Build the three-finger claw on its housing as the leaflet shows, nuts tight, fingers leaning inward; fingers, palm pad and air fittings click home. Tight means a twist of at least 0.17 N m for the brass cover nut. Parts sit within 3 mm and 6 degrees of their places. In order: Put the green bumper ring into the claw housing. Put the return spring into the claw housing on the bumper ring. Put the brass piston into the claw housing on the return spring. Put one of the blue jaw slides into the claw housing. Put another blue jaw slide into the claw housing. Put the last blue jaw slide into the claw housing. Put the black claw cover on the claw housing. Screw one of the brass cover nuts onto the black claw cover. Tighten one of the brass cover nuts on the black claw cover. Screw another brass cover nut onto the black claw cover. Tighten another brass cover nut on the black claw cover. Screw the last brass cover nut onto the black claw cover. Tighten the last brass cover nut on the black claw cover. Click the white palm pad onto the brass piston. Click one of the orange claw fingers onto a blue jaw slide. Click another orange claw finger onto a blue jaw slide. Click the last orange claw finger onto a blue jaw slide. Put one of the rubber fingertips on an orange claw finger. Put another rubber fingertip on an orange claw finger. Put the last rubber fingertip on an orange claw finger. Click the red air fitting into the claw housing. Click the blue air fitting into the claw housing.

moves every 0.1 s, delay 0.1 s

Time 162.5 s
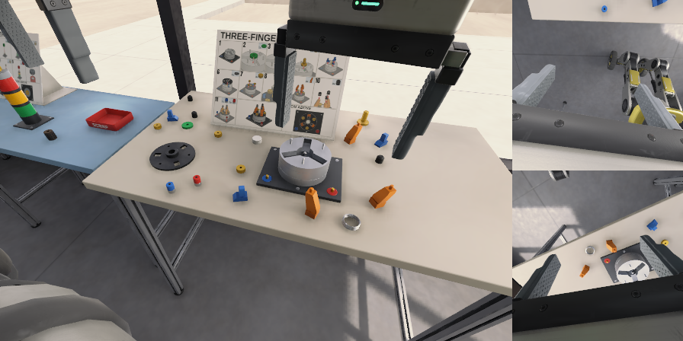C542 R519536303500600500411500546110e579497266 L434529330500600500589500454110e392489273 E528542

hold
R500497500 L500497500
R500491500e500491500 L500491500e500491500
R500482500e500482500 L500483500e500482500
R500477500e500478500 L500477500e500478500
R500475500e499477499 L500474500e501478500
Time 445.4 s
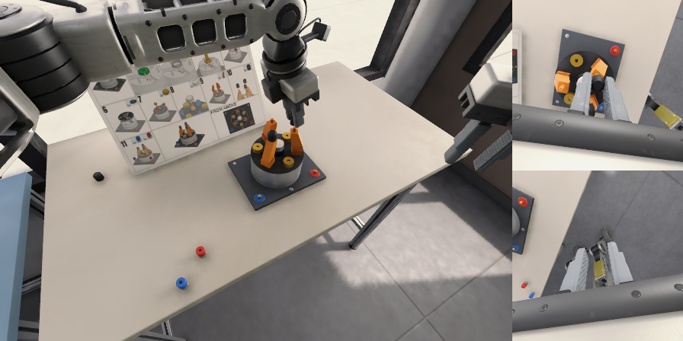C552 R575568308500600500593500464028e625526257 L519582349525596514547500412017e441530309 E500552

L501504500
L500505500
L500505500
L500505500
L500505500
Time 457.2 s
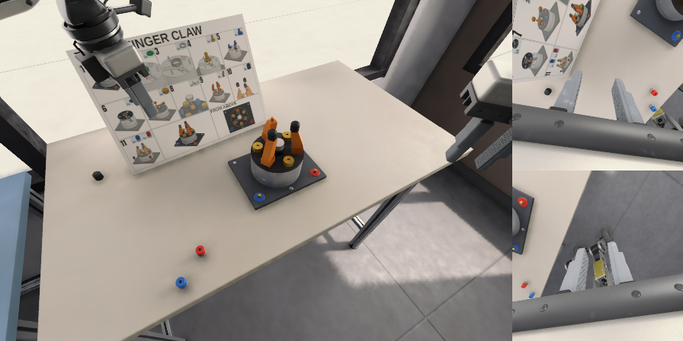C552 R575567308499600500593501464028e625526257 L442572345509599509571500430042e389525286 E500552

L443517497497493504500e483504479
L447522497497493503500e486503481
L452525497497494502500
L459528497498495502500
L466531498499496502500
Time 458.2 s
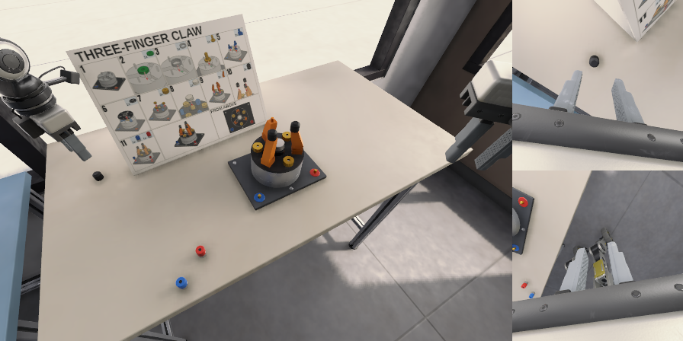C552 R575567308500600500593500464028e625526257 L397603342501600501583500445042e379535273 E500552

L498521500500499501500
L500511500
hold
hold
hold
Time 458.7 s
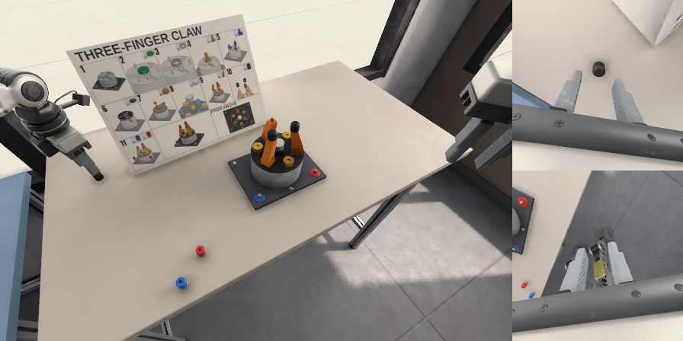C552 R575567308500600500593500464028e625526257 L395614342500600500585500447042e380539274 E500552

hold
L501504501
L502509502500499500500e503501504
L502517501e504503505
L501521500
L500517500
L499509500
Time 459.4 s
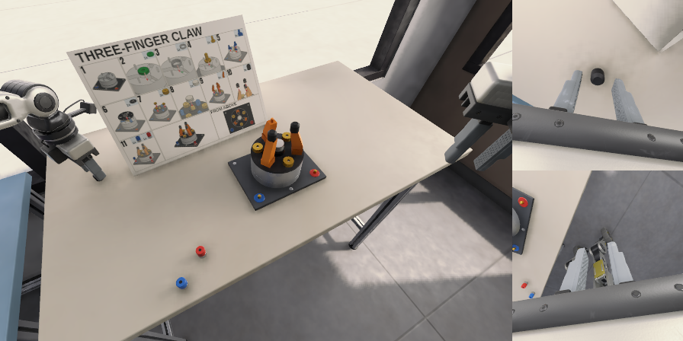C552 R575567308500600500593500464028e625526257 L396621342500600500585500447042e382541276 E500552

L500505500
L500503500
L500502500
hold
hold
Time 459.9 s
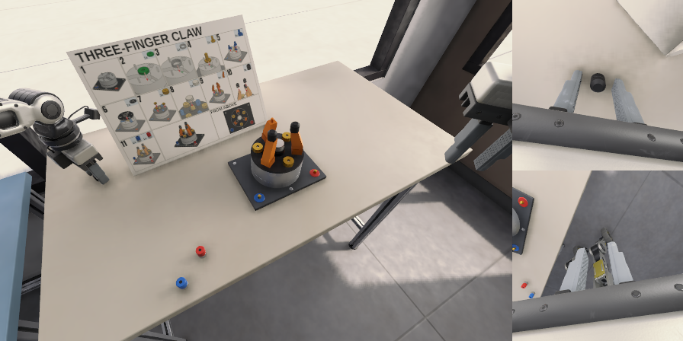C552 R575567308500600500593500464028e625526257 L396624342500600500585500447042e382542276 E500552

L500500500500500500470
hold
hold
hold
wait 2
L501490500500500500490
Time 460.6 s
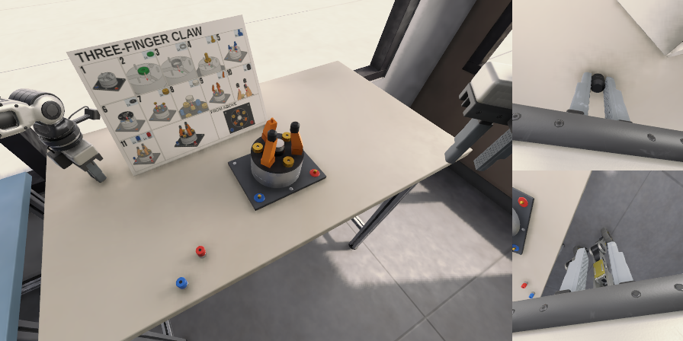C552 R575567308500600500593500464028e625526257 L396624342500600500585500447018e382542276 E500552

L502479500
L504469499500502500500
L508463497
L514463496500503500500
L519466495499503500500
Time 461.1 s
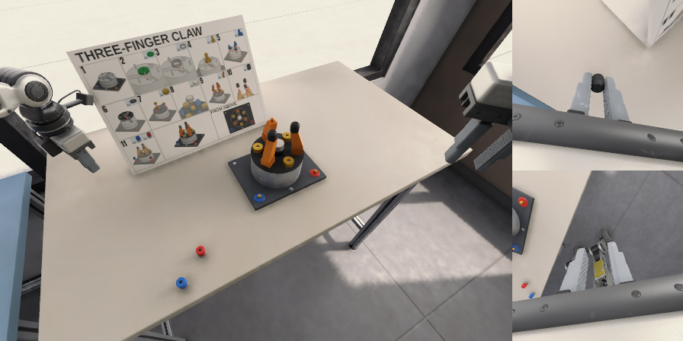C552 R575567308500600500593500464028e625526257 L398611341500600500584500446017e380538274 E500552

L525469494499503500500e499487500
L530472492500504499500
L536474491500505499500
L541475491499505500500
L544478491499506500500
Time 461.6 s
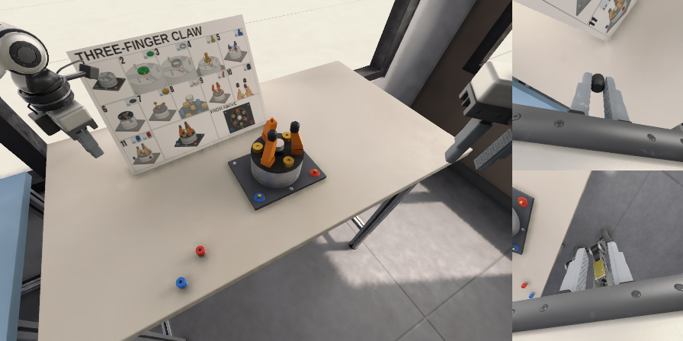C552 R575567308500600500593500464028e625526258 L413594338500600501580500440017e380532274 E500552

L546481492500507500500
L548484494500508500500e516492520
L550486497500508500500
L551489499499508499500
L552490501499509499500
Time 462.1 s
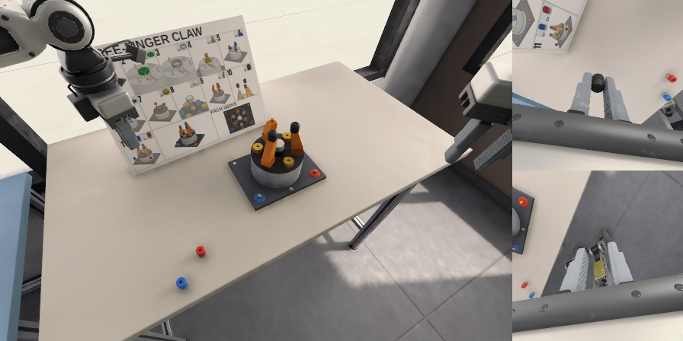C552 R575568308500600500593500464028e625526257 L439584334499600500571501429017e387528284 E500552

L551491505500509500500
L550493508500508500500e536494527
L548495511500507499500e537494524
L547496514501506499500e540495522
L547496517501506500500
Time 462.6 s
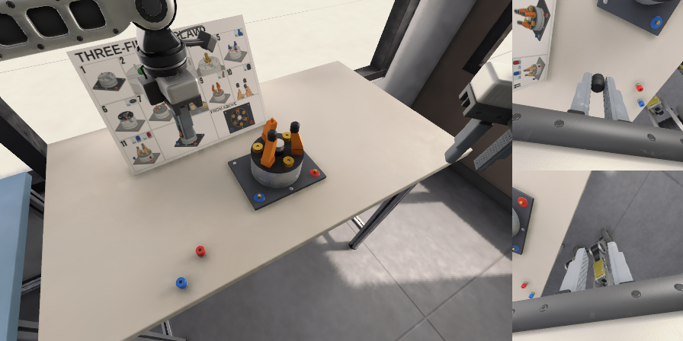C552 R575567308500600500593500464028e625526257 L464580337500600499560500420017e406526299 E500552

L547497519500506500500
L547498522500505499500
L547499524501505499500
L545500524501504500500
L541500522501503500500
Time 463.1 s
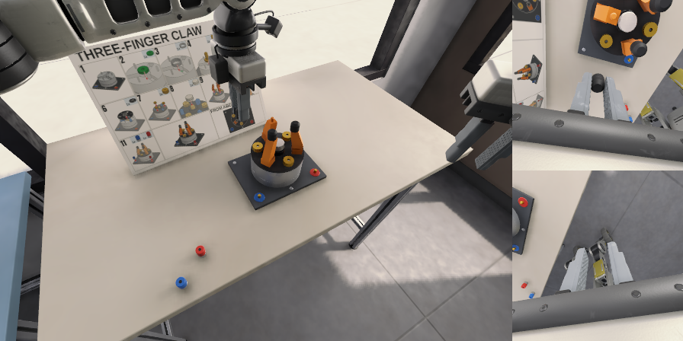C552 R575567308500600500593500464028e625526258 L493577349500600499550499413017e433525309 E500552

L530500517501502500500
L518501511
L508501506501501499500
hold
hold
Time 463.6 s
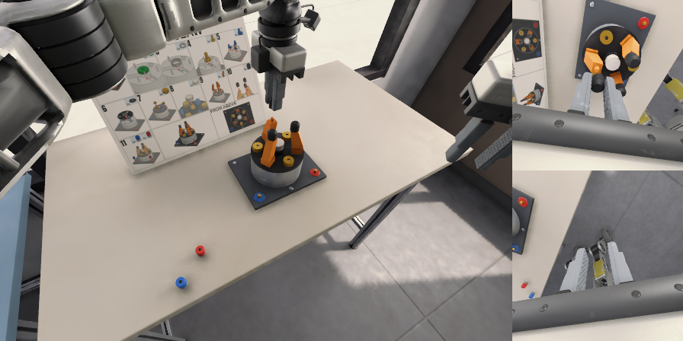C552 R575567308500600500593500464028e625526258 L508578356500600500547500412017e454526308 E500552

hold
L499503500500500501500
L498506500
L499508500
L499510500
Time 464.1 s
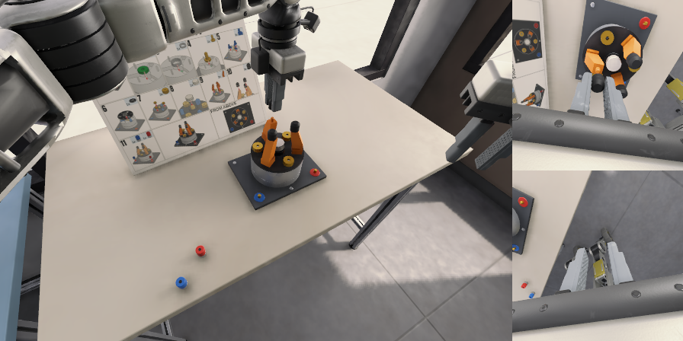C552 R575567308500600500593500464028e625526257 L507579356500600500546500411017e453527309 E500552

L500511500
L500510500e500500500
L500507500
L500504500
L500505500
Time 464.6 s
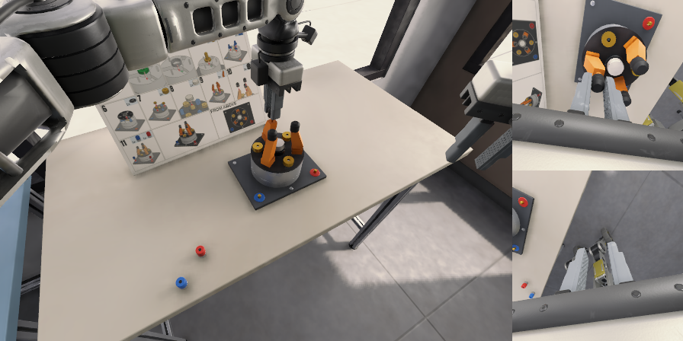C552 R575567308500600500593500464028e625526257 L507584356500600500546500411017e453528309 E500552

L500505501
L500505500
L499505500
L499505500
L500505500
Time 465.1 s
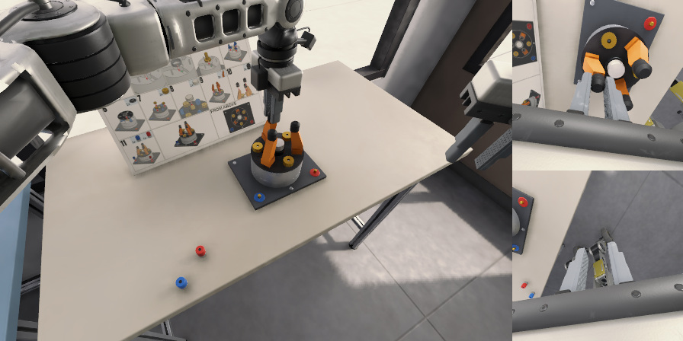C552 R575567308500600500593500464028e625526257 L507587356500600500546500411018e453529309 E500552

hold
hold
hold
L499501500500500500510
L499501500500500500509
L500501501
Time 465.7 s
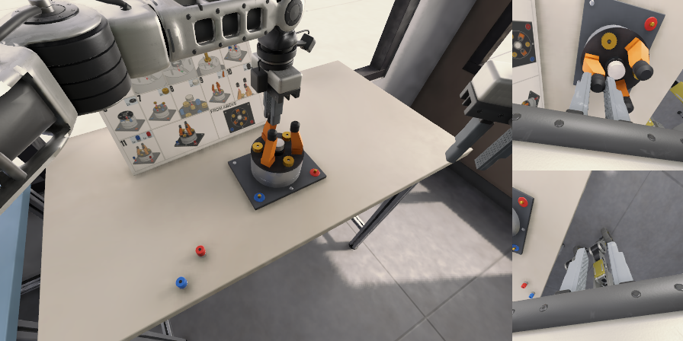C552 R575567308500600500593500464028e625526258 L507587356500600500546500411026e453530309 E500552

L501500500
hold
hold
hold
R490500499 L499492500
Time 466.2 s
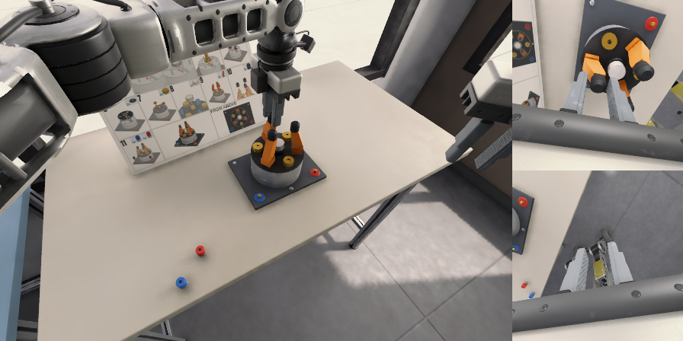C552 R575567308500600500593500464028e625526257 L507588356500600500546500411028e453530309 E500552

R477499497 L496483499500499500500
R462499495499501500500 L488481498
R451501493498502501512 L477482496500498500500
R444502492498502501500e478491542 L465485494500497500500
R441502492498502501500 L456488492500496500500
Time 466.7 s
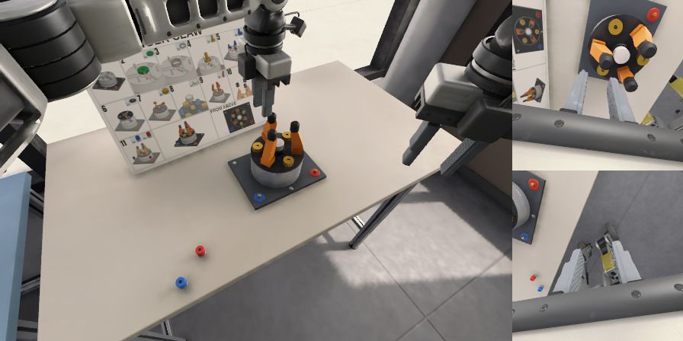C552 R560567305499600499593500463040e620525269 L502580355500600500548500412028e446526309 E500552

R440504492498502501500 L450490491499495500500
R440506492498503501500 L447493490499494500500
R441507492498504502500 L446495490500492500500e451496487
R441509491497504502500 L445497489500491500500e451496482
R442511492497504502500 L445498489499491500500
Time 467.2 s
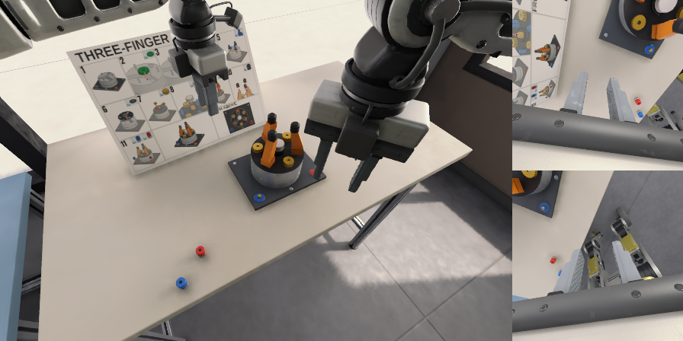C552 R527570301498600495591500458040e599522294 L474576350500600501557500418028e418524305 E500552

R442513492497503502500 L445498490499491501500
R444517493497503502500 L445499490499490501500
R447520493498504502500 L445500489500490500500
R452522494498503502500 L446501489500491500500
R458524495498502502500 L446501490499493500500e470498470
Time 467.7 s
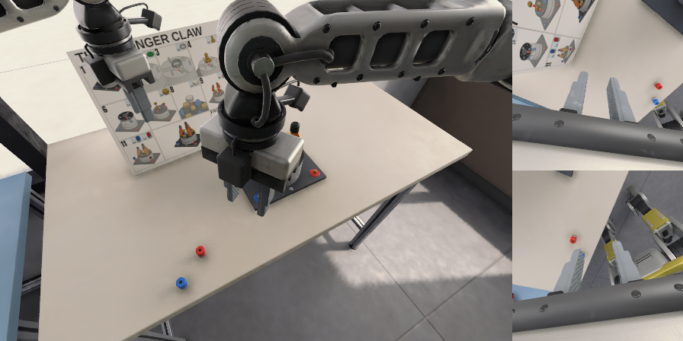C552 R493580296495599489587500451040e570525308 L440575343500600501573500431028e395525291 E500552

R464526496499502502500 L446502490499494500500
R468529496499502501500 L446502490500494500500
R473532497499502501500 L450505491500495501500
R478535498 L457508492500496501500
R485537499500501501500 L471509495500497500500
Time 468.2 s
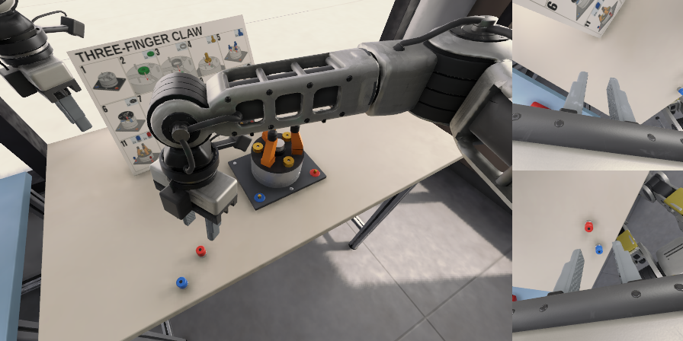C552 R474596293493599486586499448040e551534310 L412577338500600500580500440028e381526275 E500552

R489537499499501501500 L483509497
R494531500499501501500 L493506498
R497522500500501501500
R500511500
hold
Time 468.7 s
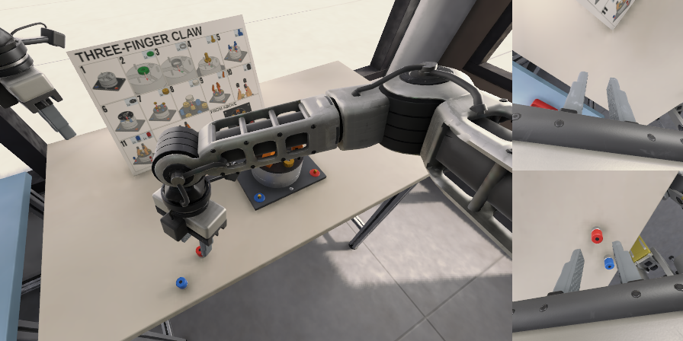C552 R470612292491599485585500447040e545544308 L405580337500600500581500441028e377528270 E500552

hold
R500500500
R500501500
R500504500
R500509500
R500516501
R500519501
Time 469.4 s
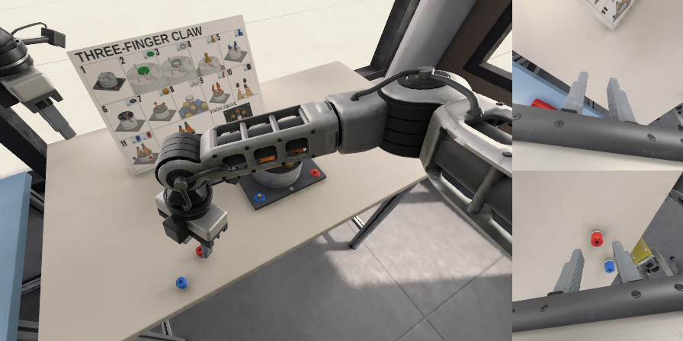C552 R470614292491599486585500447040e545546308 L405580337500600500581500441028e377528270 E500552

R500516499
R500510500
R500505500e499499500
R500503500
hold
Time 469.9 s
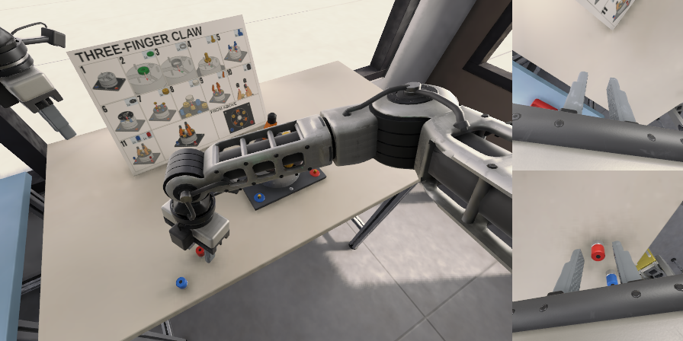C552 R470621293491599486585500447040e545549307 L405580337500600500581500441028e377528270 E500552

hold
R500500500500500500460
hold
hold
hold
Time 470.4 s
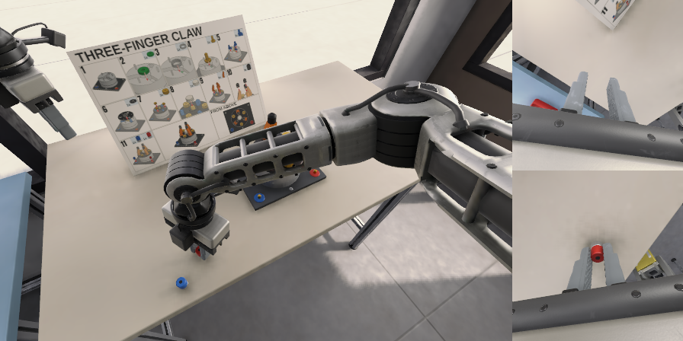C552 R470622293491599486585500447017e544549307 L405580337500600500581500441028e377528270 E500552

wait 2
R501490500
R502480500500501500500
R506474501500503500500
R511471502500505500500
R520472503500507500500
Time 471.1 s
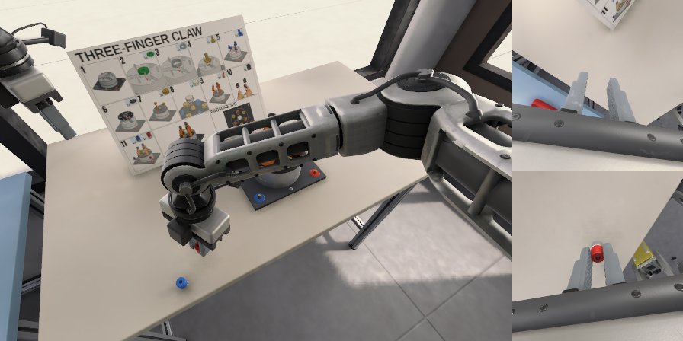C552 R471614293491599486584500445017e547545308 L405580337500600500581500441028e377528270 E500552

R527475504500508500500
R534479506499509500500
R538482508499511500500
R542486510500513499500
R544489513500515499500
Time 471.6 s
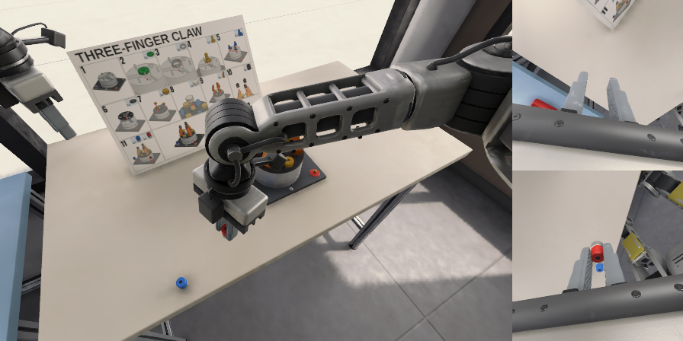C552 R487601296488598488573501432017e565537309 L405580337500600500581500441028e377528270 E500552

R543492516500517500500
R542495519500518500500
R539497524499519499500
R536498528499519499500
R534499531500518500500e526494484
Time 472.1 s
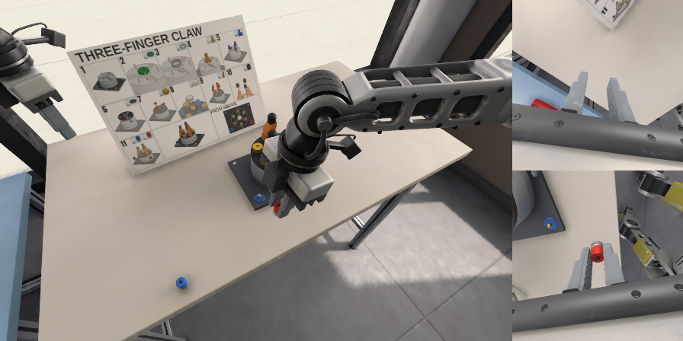C552 R509597304485599492550501413017e590534301 L405580337500600500581500441028e377528270 E500552

R531501534501518500500
R529503539501517500500
R527505543500516500500
R525508545500514500500
R522512544500512499500
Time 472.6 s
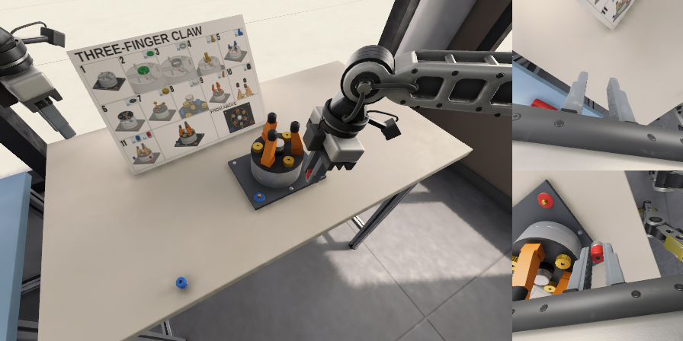C552 R528598326483598497515500401017e600533294 L405579337500600500581500441028e377528270 E500552

R517516537501510499500
R512519528501507500500
R507519518501505500500
R503516509500504500500
R501509503
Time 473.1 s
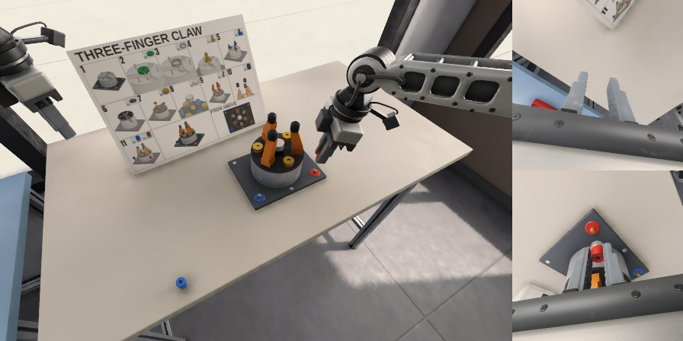C552 R536605343483599500498500400017e597537296 L405579337500600500581500441028e377528270 E500552

hold
hold
R500500500
hold
R500503500
R500506500
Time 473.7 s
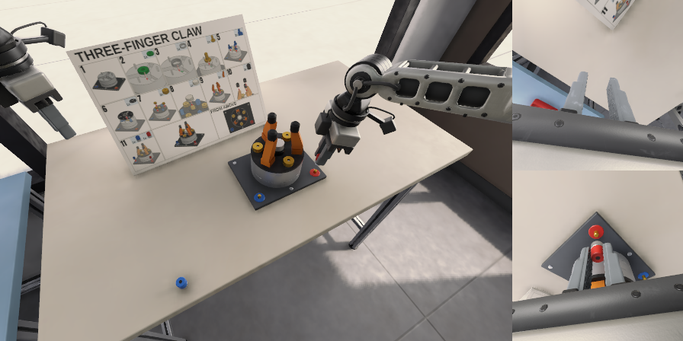C552 R537609345483599501496500400017e597539296 L405579337500600500581500441028e377528270 E500552

R500508500501500499500
R500509500
R499510500500500500500
R500510500
R500507500
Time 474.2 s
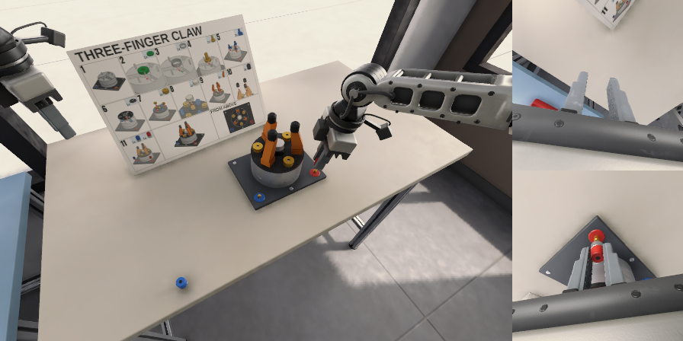C552 R536613345484599501496501400017e596541296 L405579337500600500581500441028e377528270 E500552

R500505500
R500505500
R500506500
R500506500
R500506500
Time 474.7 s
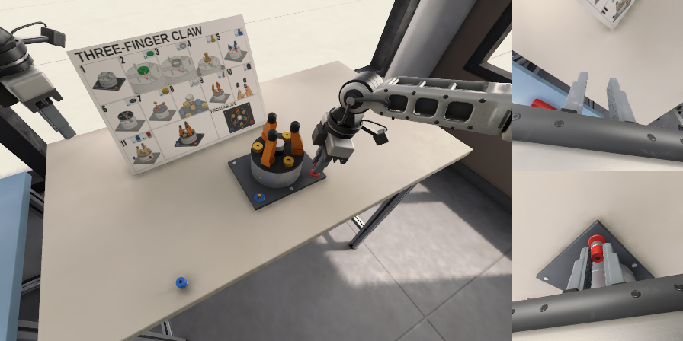C552 R537617345484599501496500400017e595542296 L405579337500600500581500441028e377528270 E500552

R500506500
R500506500
R500508500
R500510499
hold
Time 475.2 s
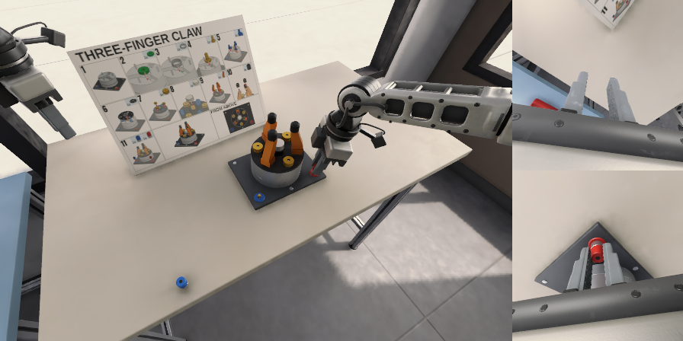C552 R536619345483599501496501400017e595543297 L405579337500600500581500441028e377528270 E500552

hold
R500507499
R500505500
R500503500
R500500500
R500498500
R500497500
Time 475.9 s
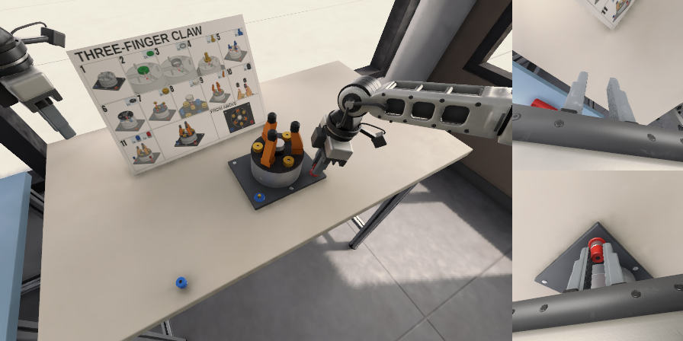C552 R536618345483599501496501400017e595543296 L405579337500600500581500441028e377528270 E500552

R500496500e500494501
hold
hold
R500500499
hold
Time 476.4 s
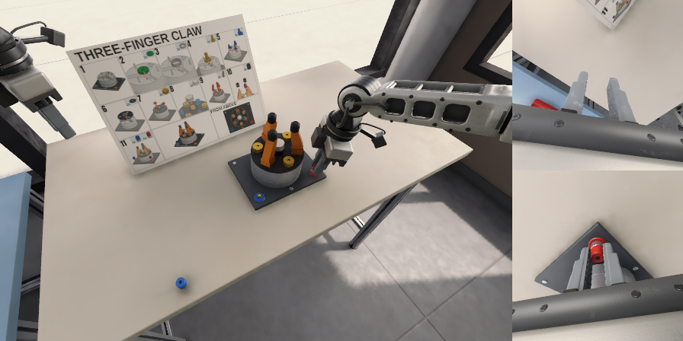C552 R536618345484599501496501400017e595542296 L405579337500600500581500441028e377528270 E500552

L499500500
hold
R500500500 L500500500
hold
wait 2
R500500500500500500510
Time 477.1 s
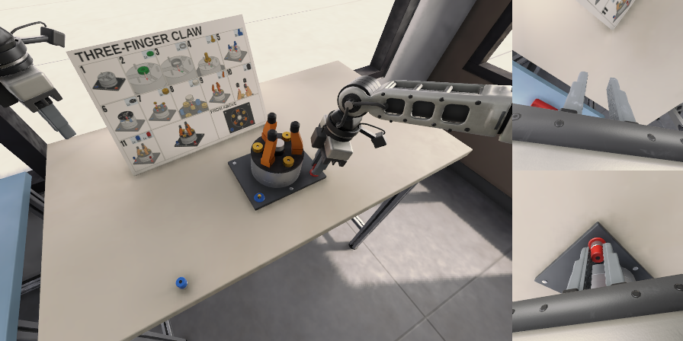C552 R536619345484599501496501400017e595542297 L405579337500600500581500441028e377528270 E500552

hold
hold
hold
R500488500
R500475499
R500468498
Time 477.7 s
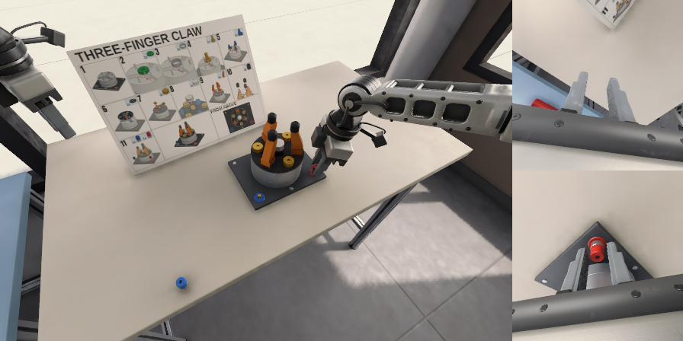C552 R536616345483599501496500400027e595541296 L405579337500600500581500441028e377528270 E500552

R498468495500499500500
R493473485500496500500
R488481472499492500514
R482487459499487500500
R477490451500483500500
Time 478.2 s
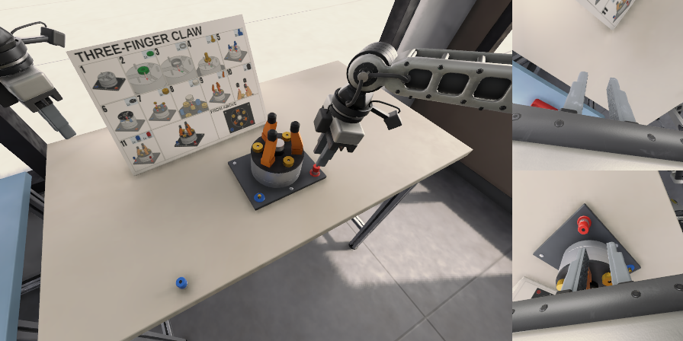C552 R534601338483599500502500400034e599535295 L405579337500600500581500441028e377528270 E500552

R473493448500479500500
R471496448499476500500e491497507
R467498450499472500500e483497513
R465499454499470500500e473498518
R463500459499469500500e466502520
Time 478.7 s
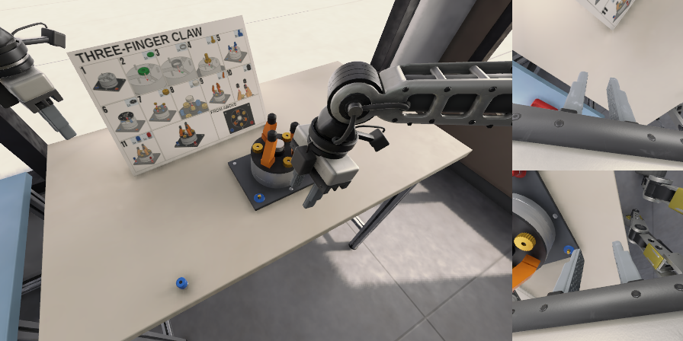C552 R518598310485599493544501410041e596533297 L405580337500600500581500441028e377528270 E500552

R462501463499470500500
R460502468499471500500
R458502472500472500500
R454504474500472501500
R450506476499473501500
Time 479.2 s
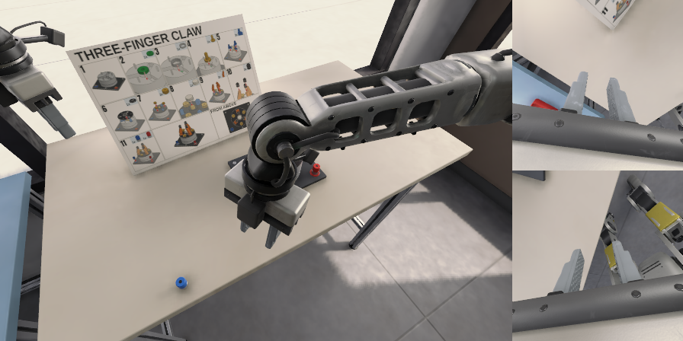C552 R499598292491599486583499444041e572534308 L405579337500600500581500441028e377528270 E500552

R448508479499477500500
R449511482500481500500
R457516485500485501500
R466519489500489501500
R478519494501493501500
